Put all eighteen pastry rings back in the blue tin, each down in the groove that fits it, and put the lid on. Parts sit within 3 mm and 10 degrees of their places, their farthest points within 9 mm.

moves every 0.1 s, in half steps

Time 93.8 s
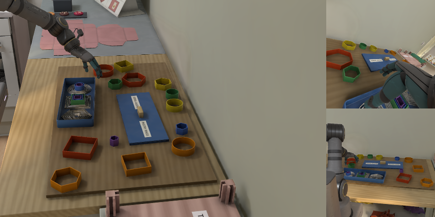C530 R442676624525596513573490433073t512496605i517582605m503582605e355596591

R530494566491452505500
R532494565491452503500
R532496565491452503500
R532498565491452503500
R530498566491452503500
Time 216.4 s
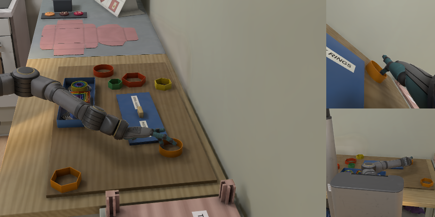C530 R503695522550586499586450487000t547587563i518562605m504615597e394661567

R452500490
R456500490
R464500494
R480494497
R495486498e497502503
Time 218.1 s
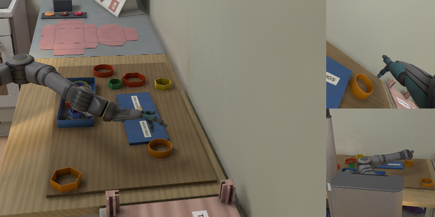C530 R496678521550587499586450487000t547587563i518562605m504615597e390651572

Rt520481508i500515499m500500499
Rt524453522i500532494m500499497
Rt506425532i500537490m500500495
Rt470409526i500532487m500500494
Rt448422510i500521489m500497496
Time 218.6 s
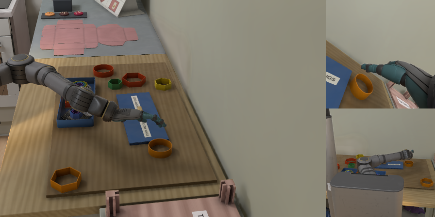C530 R496678521550587499586450487055t567536589i518595599m504614594e390652572

Rt452449496i500511493
Rt471474489
Rt489490493
R502500499500502500500t496513509i500493505m500494505
R506498498501506497500t498519512i500487509m500489508
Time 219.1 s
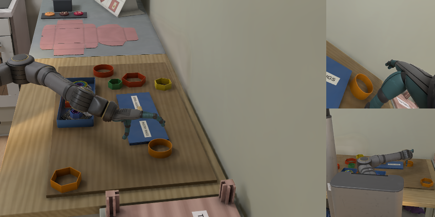C530 R496678520550587499586450487080t514471593i518609591m504610592e390652572

R508496499502512495500i500487509m500488509e496508506
R510492499504520492500i500488508m500488508
R511490500507530491500i500490506m500488507
R513486500511536488500t500511503i500497501m500498500
R512486498512542487500t500501500i500499500m500499500
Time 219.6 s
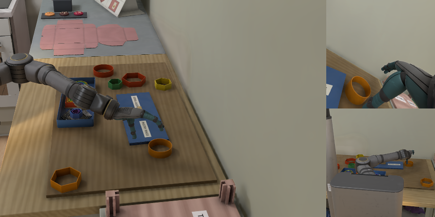C530 R499677520554584494580447473080t513490603i518592602m504593603e389651574

R512486498514544486500i500498502m500499501
R511486496519544487500t500512502i499490503m500493502
R513488493524542489500t501531503i499479505m500487503
R514494493530536494500t502542499i499474503m500485501e506348411
R520492495534526499500t500487497i500506499m500502501e512344366
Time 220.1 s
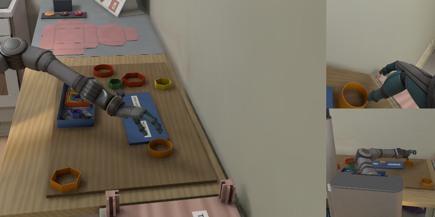C530 R501676519557581489563448443050t513516607i517575606m504583605e388634569

R521488499537512508500e513372345
R519492500538498516500e512412337
R516500498536484523500e510446337
R515508499531474527500e511476339
R515510499526470531500
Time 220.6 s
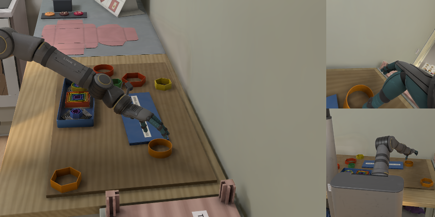C530 R505676519548587509567470432080t513490603i517589604m504590605e390616537

R514514497522466532500
R512518498521466531500
R509522497518468527500
R508522497515474524500
R506522498510480518500
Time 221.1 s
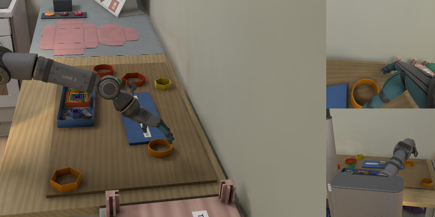C530 R507678519527592527583492445080t513489603i517589604m504590605e394625516

R502518499507488513500
hold
hold
hold
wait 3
R501500502
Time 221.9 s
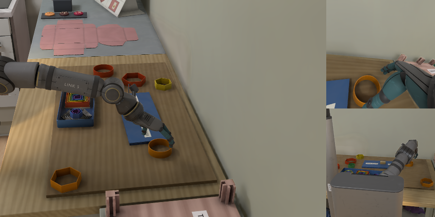C530 R507681519518593532587500451080t513489603i517589604m504590605e396629514

hold
hold
hold
R501508504
R502518506
R506530511500498500500
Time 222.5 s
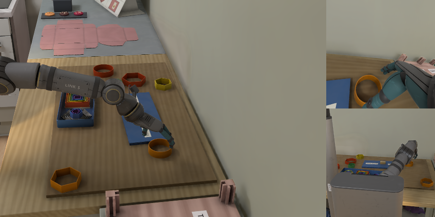C530 R507683519518593532587500451080t513489603i517589604m504590605e396630514

R508538512
R509538514
R508534512
R506528511
R505522509
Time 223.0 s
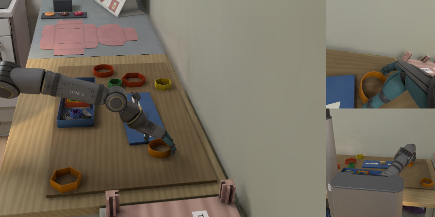C530 R509690522518593533587500451080t513489603i517589604m504590605e398634516

R502514506
R501506502
hold
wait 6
R501498497t500510501i500497501m500495500
hold
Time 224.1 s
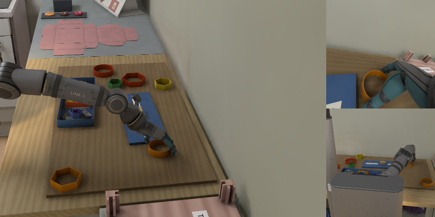C530 R509692522518593533587500451080t513489603i517589604m504590605e399635516

Rt500509501m500495500
Rt500506500i500496501m500495500
Rt500506500i500493500m500495500
Rt500501500i500495500m499500500
Rt500506501i500498501m500499501
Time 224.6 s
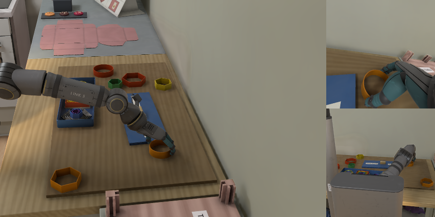C530 R509691522518593533587500451072t513500604i517584605m504584605e399635516

Rt500510501i500496502m500497501
Rt500514500i500493502m500495500
Rt500512500m500495500
R498494501i500492502
R498480501
R497464503t500512501
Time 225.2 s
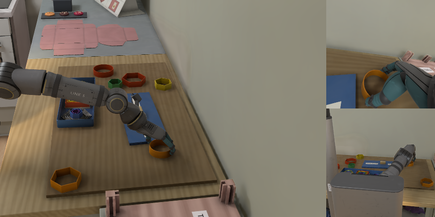C530 R509691522518593533587500451071t513501604i518585605m504584605e399635516

R496448506
R483446523
R462450548
R439458575
R421468594
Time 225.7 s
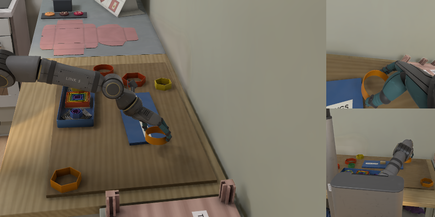C530 R504681529518593533587500451071t513500605i518585606m504584605e394624518

R412476604
R407482607e437414550
R405486610e438428554
R405490610e439438556
R406492612e440448557
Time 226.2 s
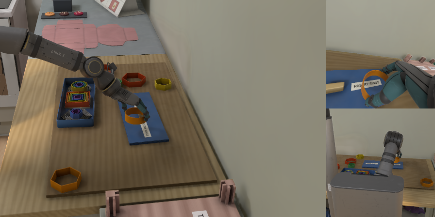C530 R485677551519593533587500451071t513500605i518585606m504584605e382606528

R407494609e443456554
R408496611e445464549
R408496611
R408498611
R407500609
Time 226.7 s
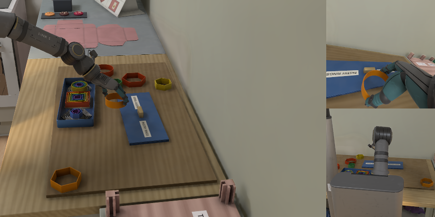C530 R466676574518593533587500451071t513500605i518585606m504584605e370599539

R407502609
R408502611
R408504611
R408506611
R407510609
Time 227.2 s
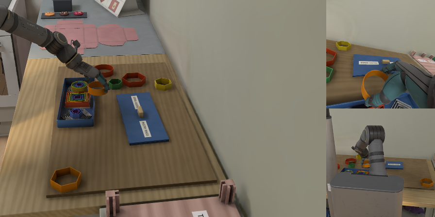C530 R447677597518593533587500451071t513500605i518585606m504584605e364597546

R409512609t501512500i498493501
R413514603
R421516594
R438520575
R456522554
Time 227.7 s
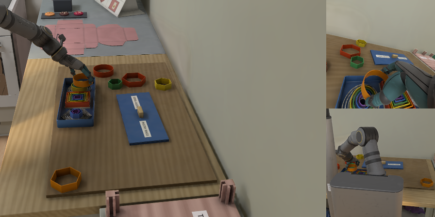C530 R430680618518593532587500451071t513501604i516585605m503584605e362599554

R475520530
hold
hold
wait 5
R503500497
hold
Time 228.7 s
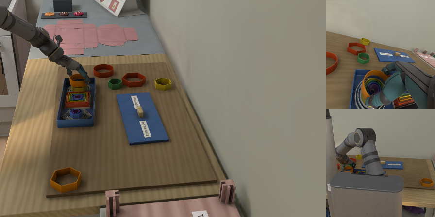C530 R426682622518593533587500451071t513501604i516585605m503584605e363600557

hold
R501498497t499512501i501493502m501495501
hold
hold
R499502498
R498506501499500498500
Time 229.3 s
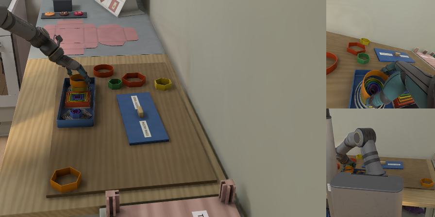C530 R427682622518593533587500451071t512500605i518585606m504584606e363600557

R498510501497500499500
R496512501
R497512499
R497514499t502513500i499493501m500496500
R499514498
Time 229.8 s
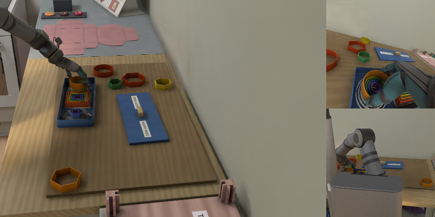C530 R426685622519593531587499451071t512500605i518584606m504584606e363601558

R502514499
R502514499
R501514497
R501514497e509506501
R501514497e509506501
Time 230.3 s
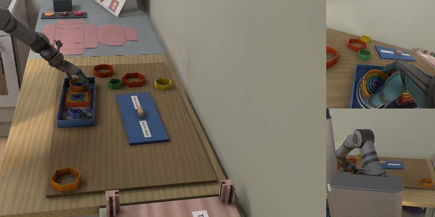C530 R426688622519593532587499451071t513501604i517585605m504585606e364602559

R501514497e510506503
R499512498e506506504
R499510498
hold
hold
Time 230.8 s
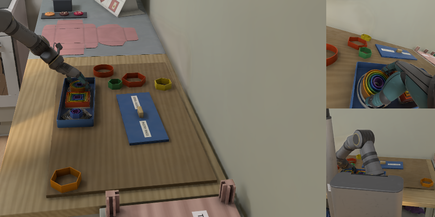C530 R426691622519593532587499451071t514501604i517585605m504584606e366603560

Rt499512501m501495500
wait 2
R502500499t499506500i500496501m500498500
R502498499t500500499i499500500m499500500
Rt500499500i500501500m500501500
Rt500499500i500502500m500502500
R501496497t500498500i500502499m500503500
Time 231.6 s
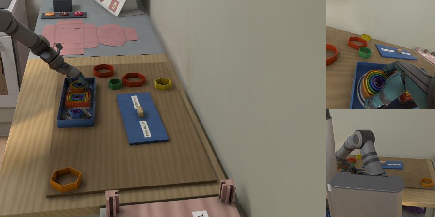C530 R426690622518593531587499451075t513498604i517587605m504586605e366603560

R501494497t500498500i500502499m500503500
R501488497t500489498i500506496m500508497
R502480499t500485495i500514492m500513493
R502464499i501515492m500510495
R507448495498500501500i501507496m500505498
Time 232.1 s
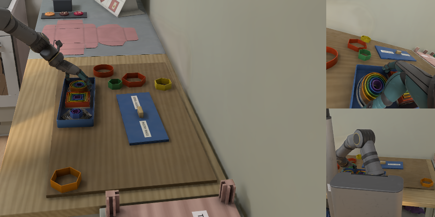C530 R426687622519593531587499451080t513484600i518598599m504598600e365602559

R527436482493500505500i501500500m500499501
R552434467484500510500t501499500i500497502
R581444452478500514500
R598460442472500516500
R609480436468500518500t499500500
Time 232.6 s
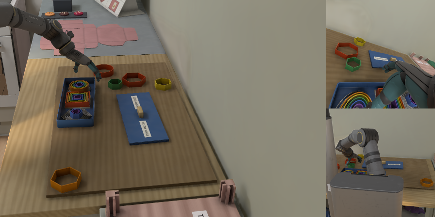C530 R439676614511598519587499451080t514482600i518596600m504597601e367602555

R608496434468500518500
R598512440470500517500
R579524448476500515500t499500500
R556530465484500510500
R533528480491500505500
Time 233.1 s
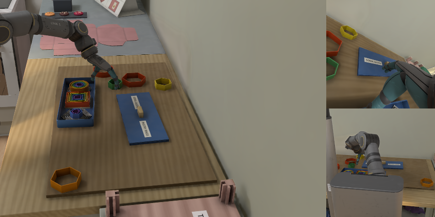C530 R456679603500600501587500451080t513482600i518596600m504597601e379611557

R514520491
hold
R501502497
hold
hold
B500503500
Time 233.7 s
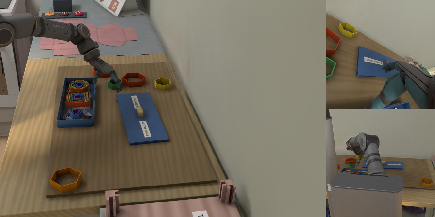C530 R457681602500600500587500451080t513482600i518596600m504597601e380613558

B500512500
B500526500
B500540500
B500551500
B500560500
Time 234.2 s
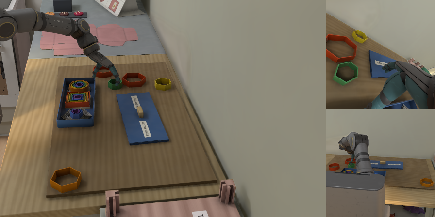C530 R454681619500600500587500451080t513482600i518596600m504597601e378613572

B500566500
B499569500
B499568499
B500564499
B500557500
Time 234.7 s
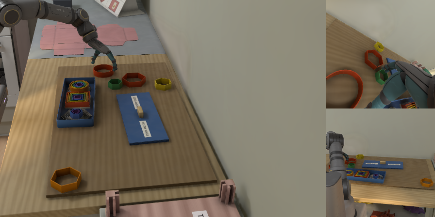C530 R448681652500600500587500451080t513482600i518596600m504597601e372613604

B500547500
B500535500
B500521500
hold
hold
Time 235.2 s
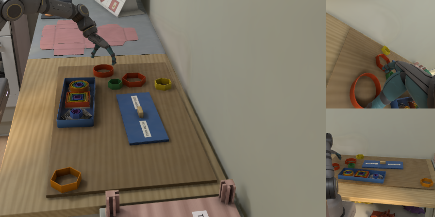C530 R445681664500600500587500451080t513482600i518596600m504597601e369612620

hold
hold
hold
hold
hold
R500508500
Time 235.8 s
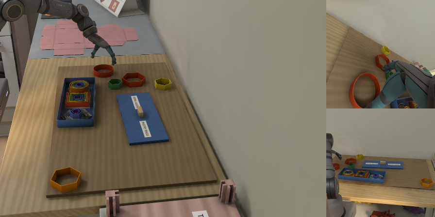C530 R445681664500600500587500451080t513482600i518596600m504597601e369613619

R500516500
R498530501
R498538501
R498540501
R500536500
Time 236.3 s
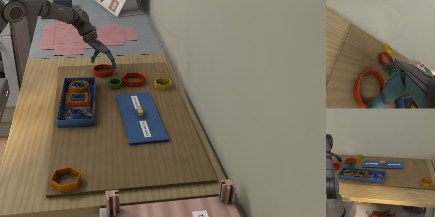C530 R445687664500600500587500451080t513482600i518596600m504597601e370614621

R502530499
R502524499
R501516497
hold
hold
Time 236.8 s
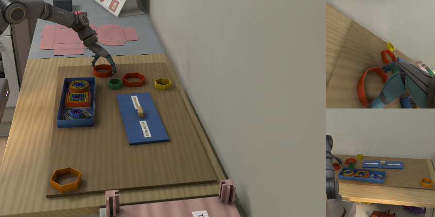C530 R445692664500600500587500451080t513482600i518596600m504597601e371616622

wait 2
Rt500505503i500493504m500495503
hold
Rt500507504i500492504m500495503
Rt500508503i500493503m500495502
Rt500503501i500496501m500495501
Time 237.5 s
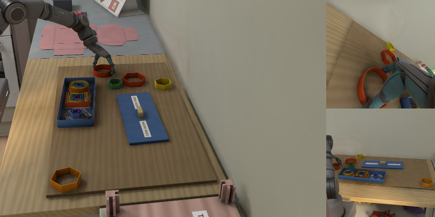C530 R445692664500600500587500451080t512488603i518589604m504591605e371616621

Rt500501500i500499500m500495500
Ri500501500m500495500
R500500500m500494500
Rt500502501m500494501
Rt500503501i500497501m500499500
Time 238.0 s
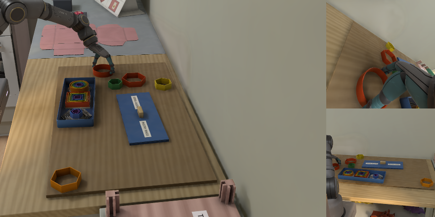C530 R445691664500600500587500451080t512486602i518589604m504585605e371616622

Rt500508503i500494502m500498501
Rt500513503i500492502m500497500
R499494498t500513504m500496501
R501484497t500513503m500495500
R501468497
R501454497
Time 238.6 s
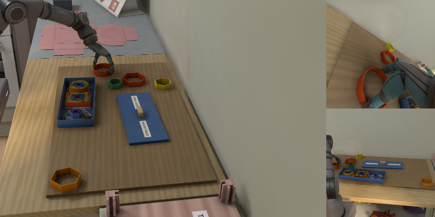C530 R445690664500600500587500451080t512488603i518586605m504585605e370615621

R495444485
R485440463
R472442433
R461452408
R452468390
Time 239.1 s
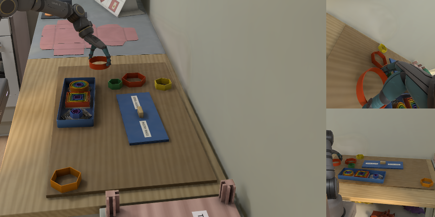C530 R443679658500600500587500451080t512488603i518586605m504585605e364606614

R449480380
R448494378
R449504380
R454514389
R460522404
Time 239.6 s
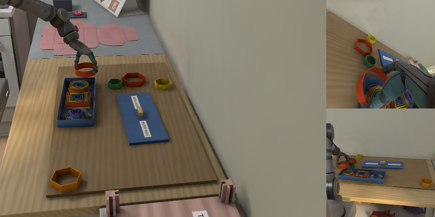C530 R431677632501600500587500452080t512488603i518586605m504585605e349595603

R469526426
R481528452
R489524474
hold
hold
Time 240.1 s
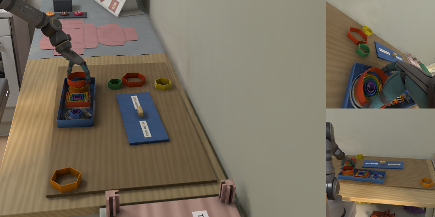C530 R427682622500600500587500451080t512488603i518586605m504585605e345593600

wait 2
R502502499
R504506499498500501500
R504510499
R504512499496500501500
R502514499
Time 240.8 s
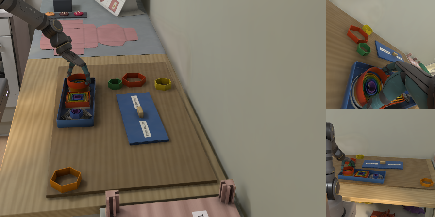C530 R427684622500600499587500451080t512488603i518586605m504585605e346593600

R502514499
R502514499
R500514500
R500514500
R500514500
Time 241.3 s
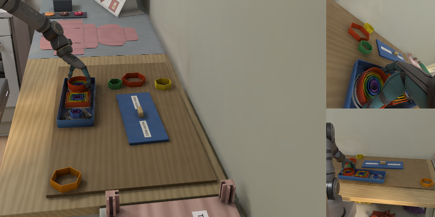C530 R427687622499600498587500451080t512488603i518586605m504585605e348594601

R502514499
R501514497
R501514497
R499514498
R500510500
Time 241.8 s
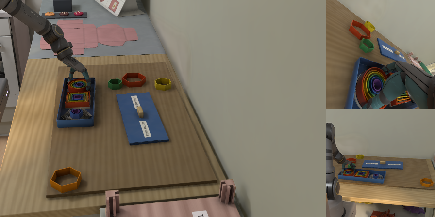C530 R427690622499600498587500451080t512488603i518586605m504585605e350595602

hold
hold
R501500497
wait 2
Rt500505502i499497501m500497501
R502498499t500501500i500500501m500500501
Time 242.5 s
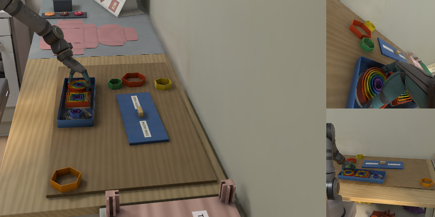C530 R427690622499600498587500451080t512487602i518587605m504585605e350595602

R502496499t500499500i500501500m500501500
Rt500499500i500501500m500502500
R500496500t500499500i500502499m500503499
R500496500t500498499i500502499
R500492500t500493496i500509495m500508497
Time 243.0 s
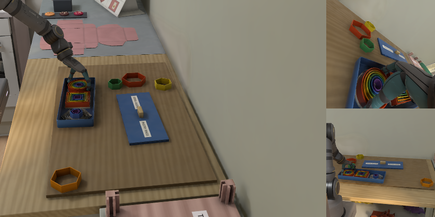C530 R427690622499600498587500451080t512484601i518588605m504589605e350595602

R500486500t500496497i500511493m500508497
R501476497t500498499i500511493
R501468497t500502500i500503497
R501468497i500499501
R500472500t500501500i500498502
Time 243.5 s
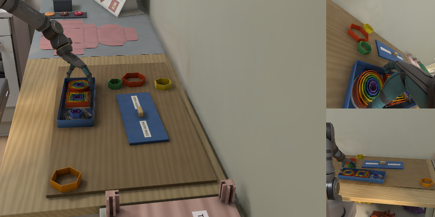C530 R427685622500600498587500451080t512483600i518597600m503596602e347594601

R500482500
hold
Rt500501500i500499500
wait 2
R510498503t500504503i500494504m500494503
R521498505t500509505i500490505m500488504
